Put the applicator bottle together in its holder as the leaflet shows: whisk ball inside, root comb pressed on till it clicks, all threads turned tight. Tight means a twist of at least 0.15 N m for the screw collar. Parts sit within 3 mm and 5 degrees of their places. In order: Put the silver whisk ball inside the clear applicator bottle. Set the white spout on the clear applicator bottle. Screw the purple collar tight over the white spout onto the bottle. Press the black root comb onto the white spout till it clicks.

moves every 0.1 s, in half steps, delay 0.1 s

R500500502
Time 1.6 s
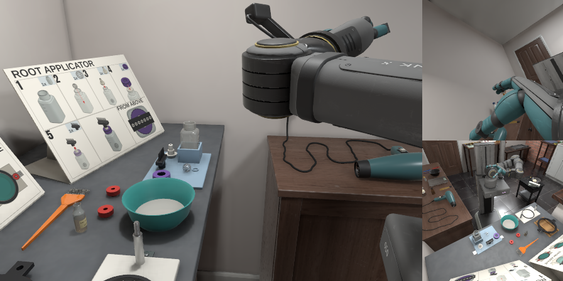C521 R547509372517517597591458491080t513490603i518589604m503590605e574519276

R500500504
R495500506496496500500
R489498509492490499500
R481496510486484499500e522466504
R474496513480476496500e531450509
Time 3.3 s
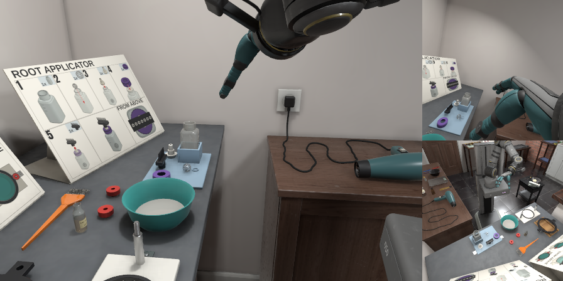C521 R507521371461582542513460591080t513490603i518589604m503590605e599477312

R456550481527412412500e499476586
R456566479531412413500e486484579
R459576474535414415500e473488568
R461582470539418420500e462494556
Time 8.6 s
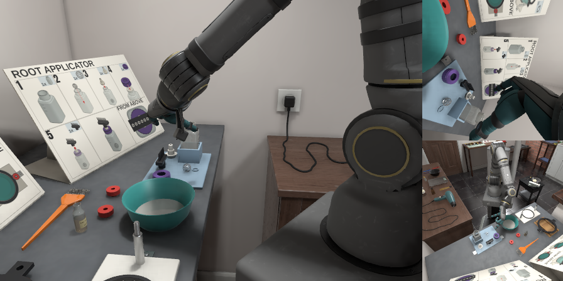C521 R480556415531567568409500542056t513492604i513585605m505537562e549475357

R512582521t500512500i500487500
R514590524t500512500i500488500
R514588524t500504500i500498500
R510572519t500513499i501489499m500500499
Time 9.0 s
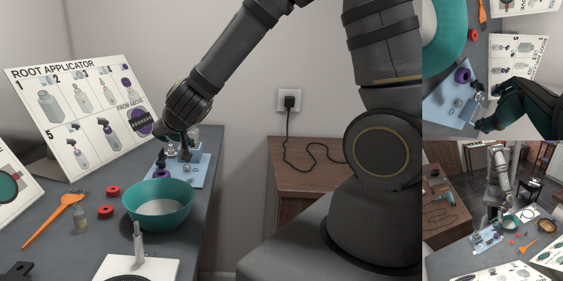C521 R482570419531567568409500542033t513508605i513570605m505537562e541479365

R506552515t500501500i500497500m500499500
R503532508t500503500i500497500m500500501
R504516504t501512498i501487498m500500499
R502506502t500501500i499500500m500501500
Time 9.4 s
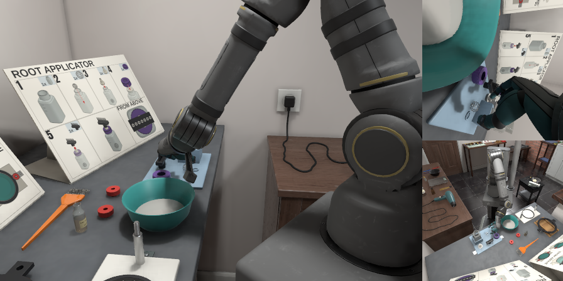C521 R483579421531567568409500542026t513512604i513565605m505536563e537482370

R502502502i500503500
Rm500500501
hold
hold
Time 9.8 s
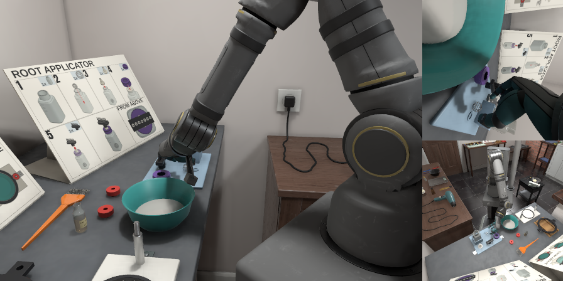C521 R483580421531567568409500542025t513513604i513565605m505537563e537482370

R505516513t500502500i500498500
R507534525t500507499i500495500m500500499
R511540529t500502500i500498500m500500499
R507532525t500507499i500494499
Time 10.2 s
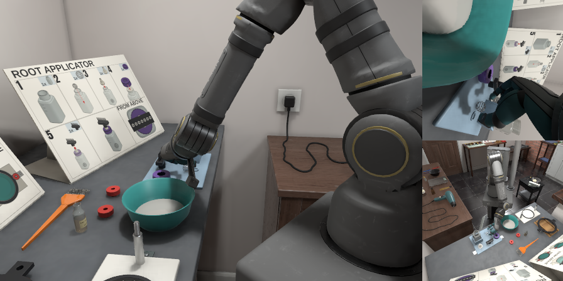C521 R484584424531567568409500542020t513517604i513562605m505537562e535484374

R506518515t500498500i500501500m500500501
Rm500500501
R502504504
hold
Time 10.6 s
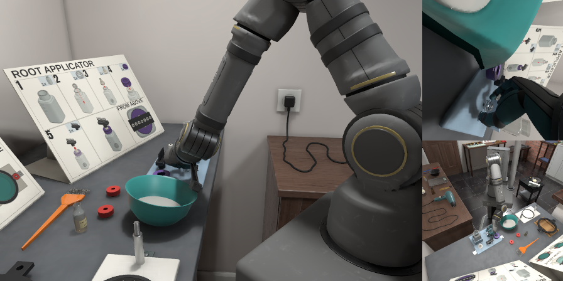C521 R485586426531567567409500541021t513516604i513563605m505537563e535486376

R500500502
hold
hold
hold
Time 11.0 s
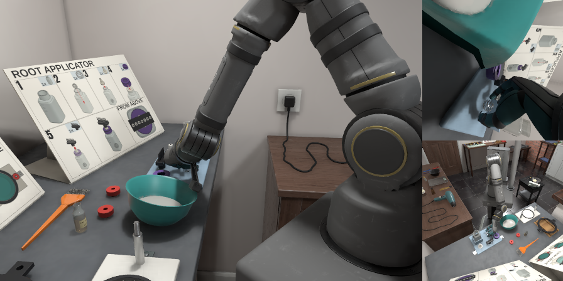C521 R485586426531567567409500541022t513516604i513563605m505537563e535486376

hold
hold
hold
hold
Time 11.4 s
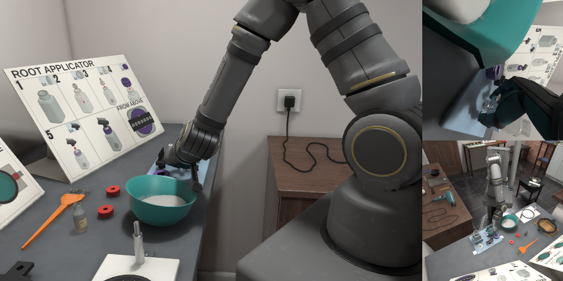C521 R485586426531567567409500541022t513516604i513563605m505537563e535486376

hold
hold
Rt500501500i500499500
Rt500504500i500496500
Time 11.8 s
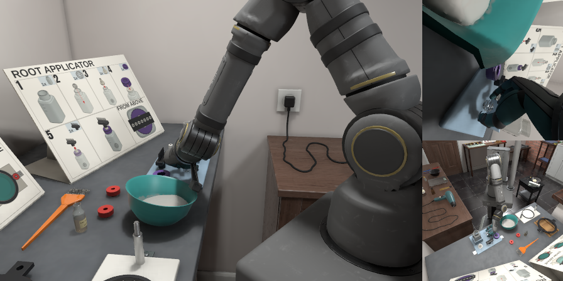C521 R485586426531567567409500541021t513516604i513563605m505537563e535486376

hold
Rt500504500i500496500
Rt500503500i500496500
Rt500503500
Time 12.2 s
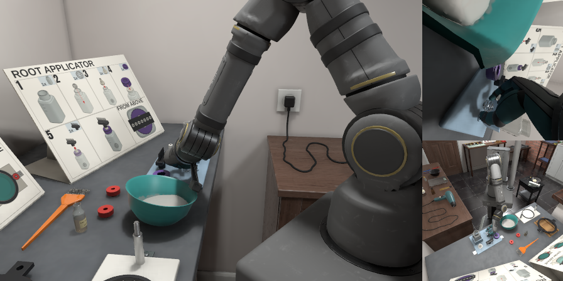C521 R485586426531567567409500541015t513520604i513558605m505537563e535486376

Rt500503500i500497500
Rt500503500i500496500
Rt500503500
Rt500501500i500498500
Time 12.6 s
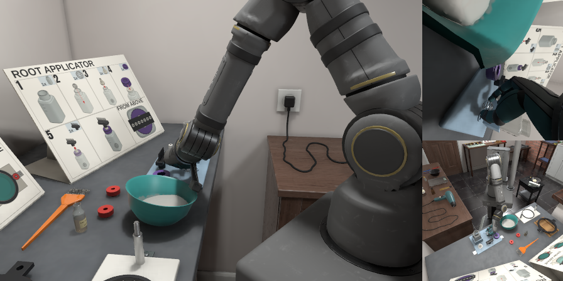C521 R485586426531567567409500541011t513523604i513555605m505537563e535486376

Rt500503499i500497499m500500499
Rt501508498i501493498m500500497
R500498502t501511497i502489497
R500482502i501490497m500500497
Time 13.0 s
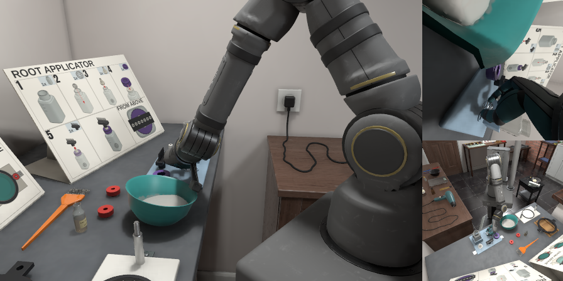C521 R485586426531567567409500541009t513524604i513554605m505537560e535486376

R500458502t500511498i501489497m500500497
R502430502t500511497
R502410502m500500497
R501396508t501511497
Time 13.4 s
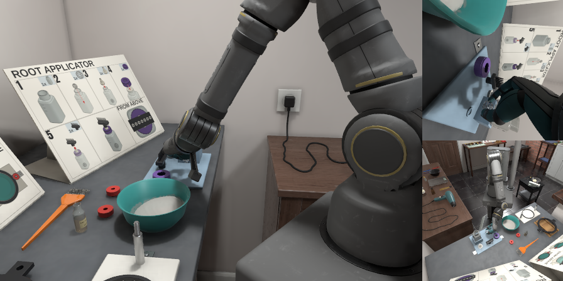C521 R485576426531567568409500541008t513524604i513554605m505537557e540481369

R502390520
R501406546m500500498
R502432575
R503466589
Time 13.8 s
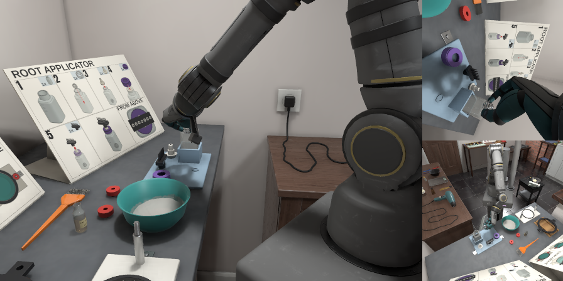C521 R485559433531567568409500541008t513524604i513554605m506537555e548476362

R503490587m500501498
R503508565
R502516540
R500514518
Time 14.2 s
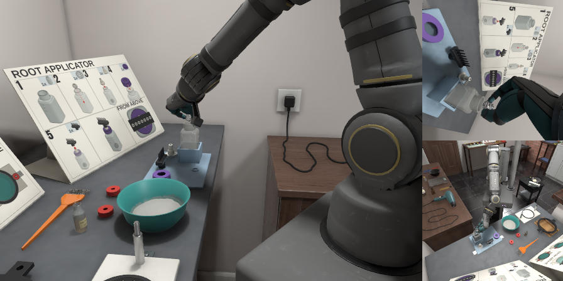C521 R485559445531567568409500542009t513524604i513554605m506538553e546478368

R501508508
hold
hold
R500500500
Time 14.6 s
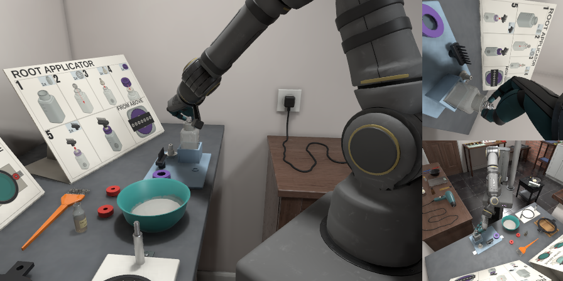C521 R485560446531567568409500542009t513524604i513554605m506538553e545479369

hold
hold
hold
Rt501509498i501491497
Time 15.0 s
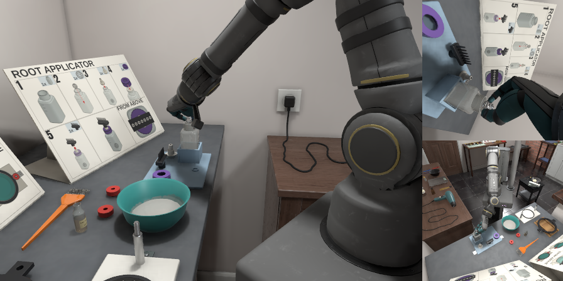C521 R485560446531567568409500542009t513524604i513554605m506538553e545479369

R500500502498498500500t500504499i500496499
Rt500499500i500501500
R500496502500502500500t500499500i500501500
R490478501500508502500t500498500i500502500
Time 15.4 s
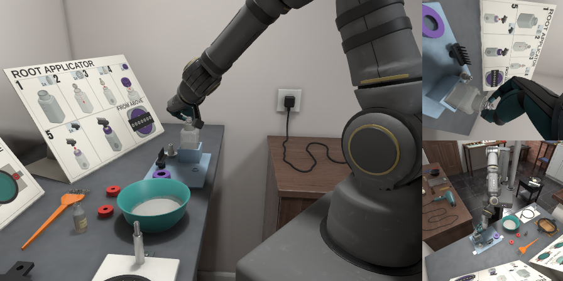C521 R485560446531567567409500541011t512523604i513555605m506538553e545479369

R476460501498516504500t500498500i500502500
R442460500494522503500t500496500i500504500
R416480499492528503500t500497500m500499502
R410528499489530505500i500503500m500499506
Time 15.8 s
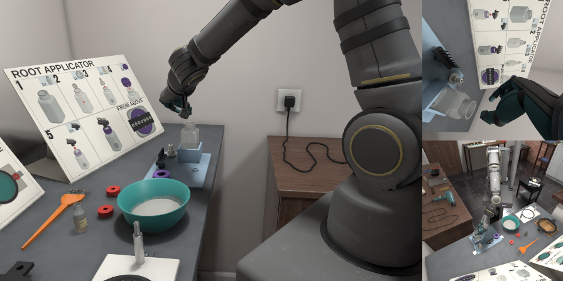C521 R477554446537569562414500552016t512520604i513559605m506538553e541481371

R426568498491532505500m500498506
R456590499493528505500t500499500m500499506
R480588502495522506500m500500504
R496568502498516504500
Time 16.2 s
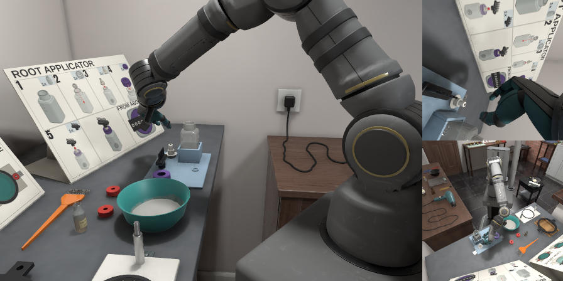C521 R467568445545573551425500566017t512519604i513561605m506536561e529491378

R500548502498510504500
R500524500500506502500m500500501
R500512500
hold
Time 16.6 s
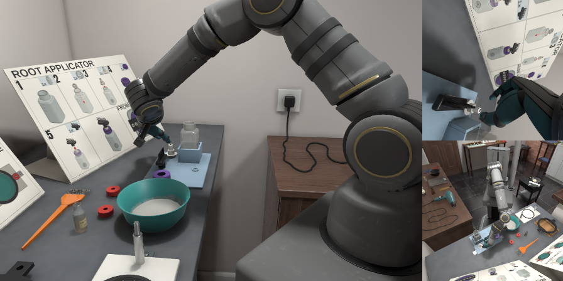C521 R467574445547574548429500570017t512518604i513561605m506536562e525494380

hold
hold
R513516511t500501500i500498500
R522530520t501505499i501494499m500500499
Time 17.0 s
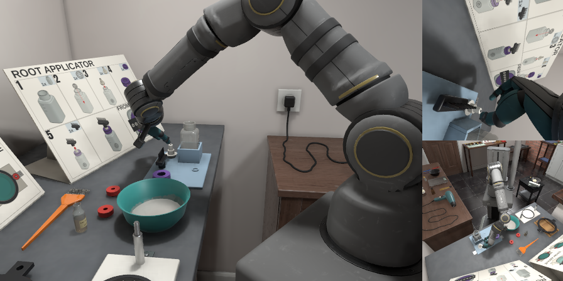C521 R467575446547574548428500570017t512518604i513560605m506536562e525494380

R526538525t500501500i500499500m500501500
R520528520t501505499i501495499
R511518513t500500501i500501501
Rt500502500i500498500
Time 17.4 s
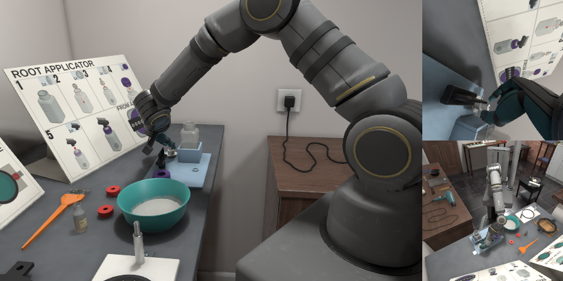C521 R471580449547574548428500570012t513522604i513556605m506537562e525496382

Rt500498501i499502501
R502500502
Ri500501500
hold
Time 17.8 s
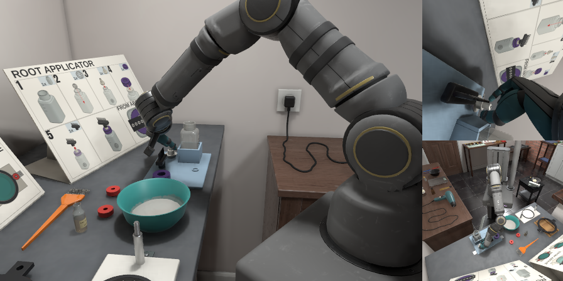C521 R471581450547574548429500570014t513521605i513558606m506537562e525496382

hold
Rt500504500i500497500
Rt500506500i500495500
Rt500506500i500495500
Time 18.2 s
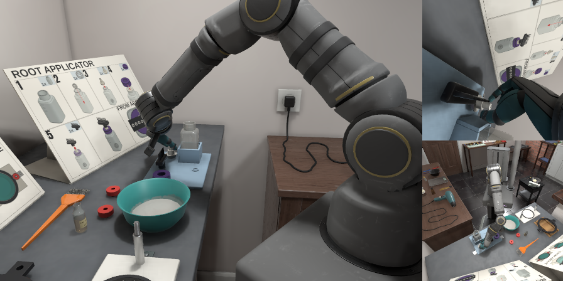C521 R471581450547574548429500570010t513523605i513555606m506537562e525496382

Rt500505500i500495500
Rt500505500i500495500
Rt500505500i501494500
Rt500505500i501494500
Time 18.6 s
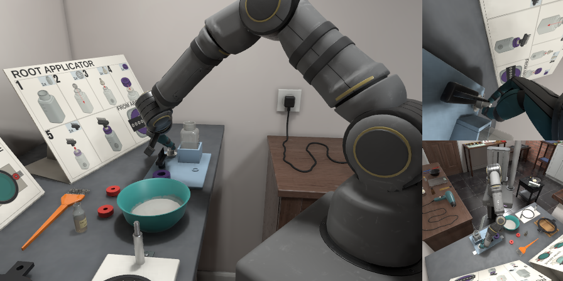C521 R471581450547574548429500570003t513528605i513550606m506537562e525496382

Rt501504498i501495498
Rt501509496i501491496m500500498
Rt501513495i502488495m500500497
R502496500e506500505
